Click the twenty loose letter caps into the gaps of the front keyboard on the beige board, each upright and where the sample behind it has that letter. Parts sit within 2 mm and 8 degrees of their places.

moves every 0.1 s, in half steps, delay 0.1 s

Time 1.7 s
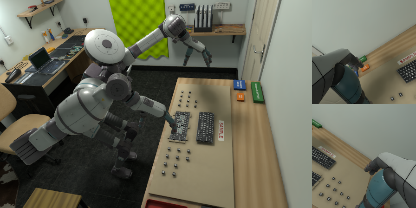C540 R484659400500600500598500479119t521486652i530630654m506630655e357651380 L545662529500600500402500521119t522514652i530370654m506370654e506646643

hold
Li499500500m500502500
Li497500500m500524498
Li494500500m500553482
Li493500499m502567454
Lm503550448
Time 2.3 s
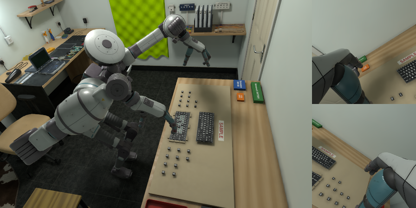C540 R484659400500600500598500479119t521486652i530630654m506630655e357651380 L545662529500600500402500521096t521514652i524372653m506423636e506646643

Lm502523462
hold
Lm500502492
Lm500500494
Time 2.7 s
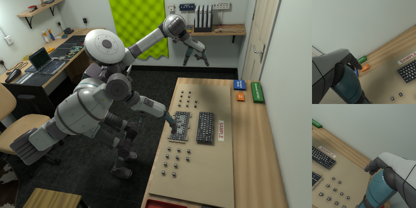C540 R484659400500600500598500479119t521486652i530630654m506630655e357651380 L545662529501600500402501521083t522514652i522374654m508446598e506646643

Ri499500500m500498500
Ri497500500m500476498
Ri494500500m501446482
Ri493500499m502433454
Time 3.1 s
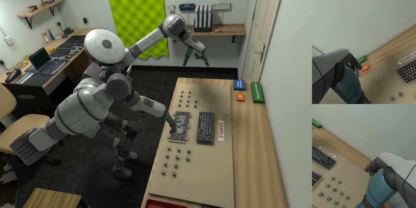C540 R484659400500600500598500479110t521486652i527630653m506604651e357651380 L545662529500600500402501521083t522514652i522374654m508446593e506646643

Rm502450448
Rm502478462
hold
Rm501498492
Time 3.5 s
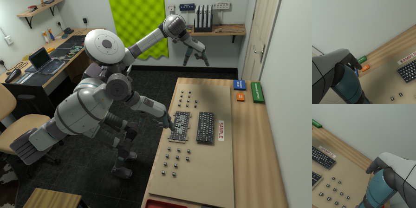C540 R484659400500600500598500479083t521486652i522626654m508555600e357651380 L545662529500600500402501521083t522514652i522374654m508446593e506646643

Rm500500494
hold
R499502498m500500498
R498506496500502500500
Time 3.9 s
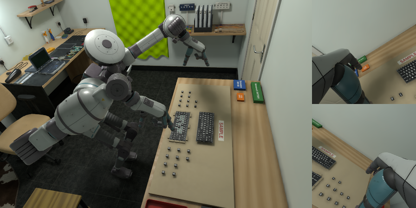C540 R484659400500600500598500479083t521486652i522625654m508555593e357651380 L545662529500600500402501521083t522514652i522374654m508446593e506646643

R497510497
R496516495500504500500e493508499
R495518493501504502500e491508500
R494522492501506502500e493510499
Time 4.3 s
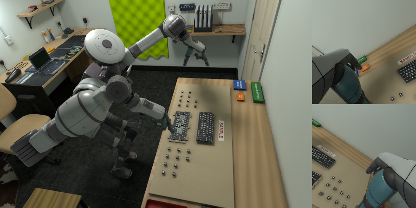C540 R483661399499600500597501477083t521486652i522625654m509554593e356653380 L545662529500600500402500521083t522514652i522374654m508446593e506646643

R492526492503506501500e494520496
R494530492502506499500e489522496
R492534492503506501500e489524496
R493538494501506502500e494524496
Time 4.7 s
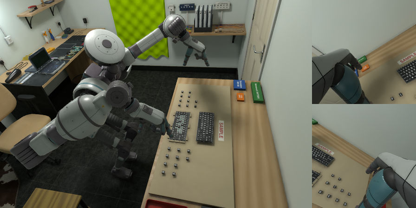C540 R482668398499600502596502473083t521486652i522625654m509554593e354657379 L545662529500600500402501521083t522514652i522374654m508446593e506646643

R494542496501506502500e496528495
R497544499501506502500e496526495
R498544501503506501500e498530495
R498546505503506501500
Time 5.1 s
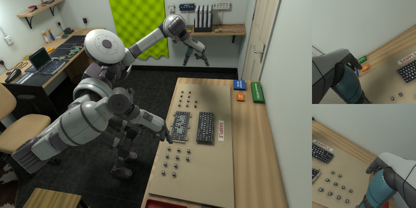C540 R481675397498600503595503469083t521486652i522625654m509554593e353662378 L545662529500600500402501521083t522514652i522374654m508446593e506646643

R500548509501506502500
R503548512501506502500e504530494
R505548515e508538492
R506548519502504499500e512542493
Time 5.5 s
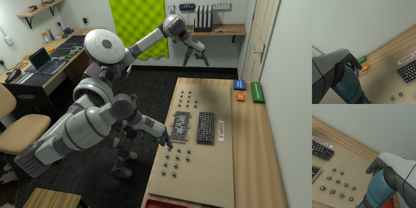C540 R481685400497600504594504466083t521486652i522625654m509554593e353668377 L545662529500600500402501521083t522514652i522374654m508446593e506646643

R508548523e515536494
R511544526501502502500e518532492
R513542529e523528492
R512540532e523528492
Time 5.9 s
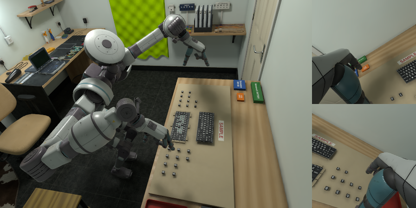C540 R483695405497600505593505464083t521486652i522625654m509554593e357677375 L545662529501600500402501521083t522514652i522374654m508446593e506646643

R513536534499500498500e521526493
R513532536
R513530536
R513528536497498499500
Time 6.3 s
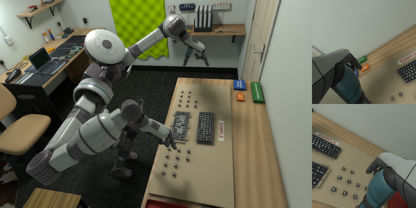C540 R486702412498600505593504464083t521486652i522625654m509554593e362682374 L545662529501600500402501521083t522514652i522374654m508446593e506647643

R513526536e526516495
R513524534497498499500e524510496 Le497496503
R510520533e521506497 Le497496503
R509516531497498499500e520508496
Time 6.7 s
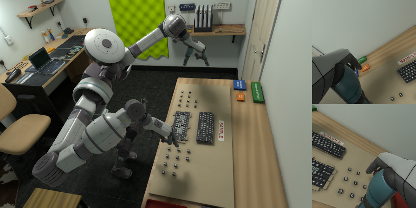C540 R488706419498600503594503465083t521486652i522625654m509554593e367684373 L545662529500600500402500521083t522514652i522374654m508446593e506646643

R508514529497498499500e519506498 Le498498501
R507514525497498499500e518504496
R507510521e515502495
R505508517499498498500
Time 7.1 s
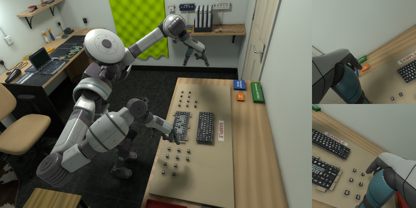C540 R490709424499600501594501466083t521486652i522625654m509554593e371685373 L545662529500600500402500521083t522514652i522374654m508446593e506646643

R505506515
R501506513
hold
R501500502
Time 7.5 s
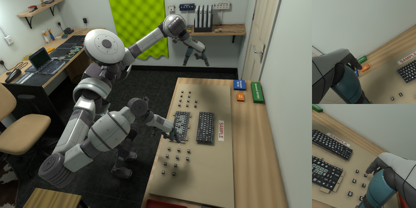C540 R490710427500600501594501467083t521486652i522625654m509554593e372686373 L545662529501600500402501521083t522514652i522374654m508446593e506646643

hold
R500500500
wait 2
R500502500t500503501i499496501 L499508498t500497501i499504501
R500506500t500506501i499493500 L498516495t500494501i500507500
R500510500t500510501i500490500 L498528490t500490501i500510500
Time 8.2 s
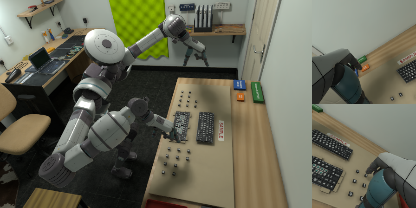C540 R490710427500600501594501467078t522489653i521621655m509554593e372686373 L545663529500600500402500521078t522511653i521379655m508446593e506647643

R500512500t500511500i500491499 L496538486500498500500t500489500i500509499
R500514500t500511500i500492499 L495548485t500489500i500509499
R500516500t500510500i500491500 L495554483t500490500i500509500
R500516500t500511500i500490496 L496556482500498500500t500489500i500510496
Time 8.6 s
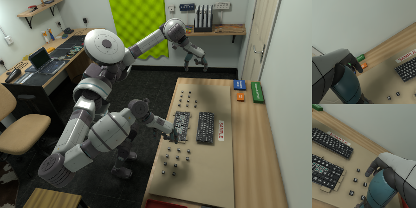C540 R490713427500600501594501467059t522503653i521609654m509554593e371686373 L544672526501600500402501520059t522497653i522391654m508446593e508650642

R500516500t500510499i501489490 L496558482t500490499i501511490
R500518500497500499500t500510494i502490485 L495558483t500490494i502510485
R500518500t502511486i503491485 L494558481t501489486i502509485e509520492
R501518502t502511481i502491490 L495558483500498500500t502489481i502509490e509520492
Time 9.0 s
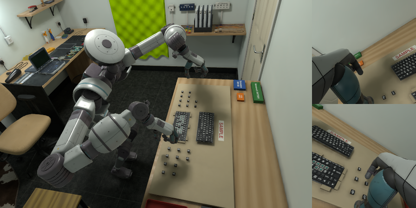C540 R490716427500600500594500467040t522515650i523596642m509554593e370686373 L543682523500600500402500519040t522485650i523405642m508446593e510654640

R500518500t502507486i502490496 L495558483t502493486i502510496e509518490
R500518500t500507493i501490499 L495560485500498500500t501493493i502510499
R500518500t500508498i501490500 L495558485t500492498i501510500
R500516500t500510499i501495500 L496558486500498500500t500490499i500505500
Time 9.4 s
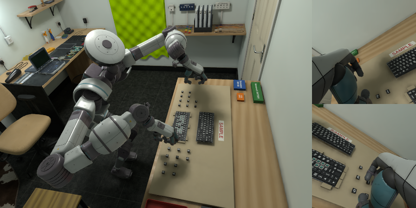C540 R490720427500600500594500467023t524525634i526583635m509554593e370686373 L542694519500600500402500518023t524475634i526417635m508446593e512658638

R500518500i500495500 L496558486i500505500
R500516500t500507500i500496500 L496560486498498501500t500493500e511522491
R502516499t500507500 L496558486498498501500t500493500i500503500
R500516500t500498500i500498499m500500499 L497560488500498500500t500502499i500502499m500500499
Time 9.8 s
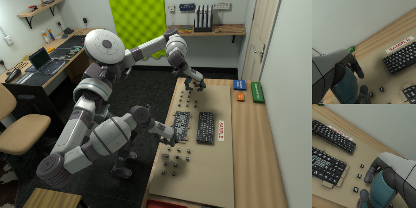C540 R491723427500600500594500467008t524537633i526577635m509554593e369686373 L542707516500600500401500516009t524464633i526423635m508446593e514665636

R500520500t500497500i500499500m499500500 L495560489t500503500i500501500m501500500
R500518500t500499500m499500500 L498560490500498500500t500501500
R499518498t500503500m500500501 L497558493t500497501m500500501e506524493
R500514500t500505500 L498556495t500496500
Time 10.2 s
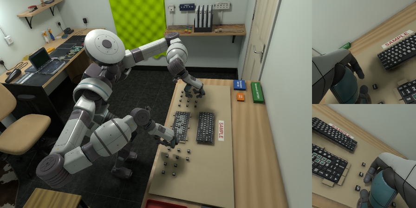C540 R491727427500600500594500467009t524536633i526576635m508554593e368687373 L541719514500600500401500515009t524464633i526424635m509446593e516671634

R500514500t500501500 L498550495t500499500i500501500
R500510500t500502499i500498499m500500498 L498540496500498500500t500498499i500503499m500500498
R500510500t500502500i500501500m500501500 L499526498t500499500i500501500m500500499
Rt500502499i500499499m500500499 L500516500m500500501
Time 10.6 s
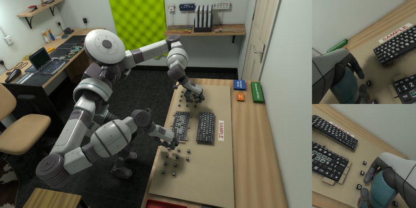C540 R491730427500600500594500467005t524539633i527575635m508554592e368687373 L541728513500600500401500514006t524462633i527425635m508446592e517675633

Rt500502500i500501500m500500501 L500510500t500498500i500498500m500500501
R500500500t500501500 Lt500498500i500499500
L500502500
hold
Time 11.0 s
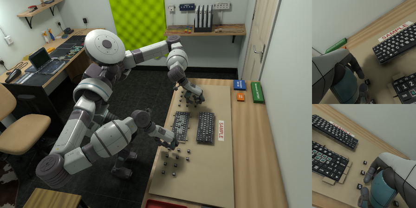C540 R491730427500600500594500467004t524540633i527576635m509554593e368687373 L541729513500600500401500514005t524460633i527424635m508446593e517676633

hold
R508506503500498500500 L507506495
R514514507 L514512492
R511520506 L512518493
R505520502 L505518498e501506497
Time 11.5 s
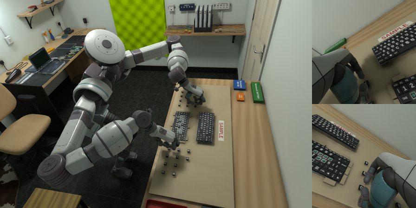C540 R492732427500600500595500468004t524540633i527576635m509554593e369688373 L542730512500600500401500514004t524460633i527424635m508446593e517677632

R500518500 L500516500e500502500
R498514501 L497512499
L499508498
R500504500
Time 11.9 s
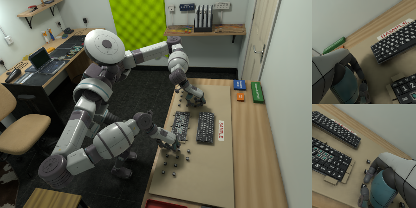C540 R492735428500600500595500468004t524540633i527576635m509554593e370688373 L542734512500600500401500514004t524460633i527424635m508446593e517678632

hold
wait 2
R500498500t500503500i500497500 Lt500497500i500503500
Rt500504500i500496500 L500498500500498500500t500495500i501505500
Rt500504500i500496500
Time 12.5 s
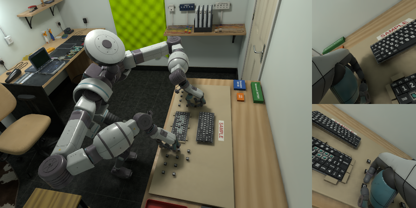C540 R492735428500600500595500468004t524541633i527576635m509554593e369688373 L542734512500600500401500514004t524459633i527424635m508446593e517678632

Rt500504500i501496500 Lt500496500i501505500
Rt500499500i500499500 Lt500500499i500501499
Rt500501498i500497498m500500498 Lt500498498i500503498m500500497
Rt500503498i500497498m500499496 Lt500497497i500504497m500501496
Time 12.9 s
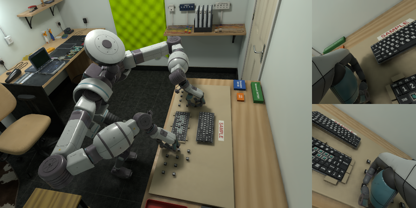C540 R492735428500600500595500468000t524543633i527573636m509554593e370688373 L542733512500600500401500513000t524457634i527428636m508446593e518678632

hold
Rt501505499i501496499m500500496 Lt501495498m500500496
R500498500m500500496 Lm500500496
R502486504m500500496 L500498500m500500496
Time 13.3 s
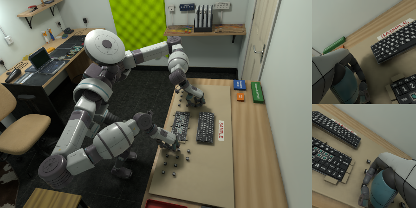C540 R492735428500600500595500468000t524543633i527573635m509554589e369688373 L542733512500600500401500514000t524457633i527428635m509446589e518678632

R504474509m500500496 L500496500m500500496
R512468527e541504499 L501492502
R522470549t500504498m500500496 L501490502m500500496
R531480576 L500488500
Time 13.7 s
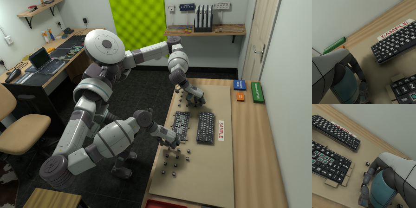C540 R493731430500600500595500468000t524543634i527572636m509554584e373689373 L542733512500600500401500514000t524457633i527428635m509446583e517677632

R538496591m500500497 L500488500m500499497
R541502598m500501498e630536513 L502484499500502500500
R542502600 L503484501
R540500600 L501484502m500499499
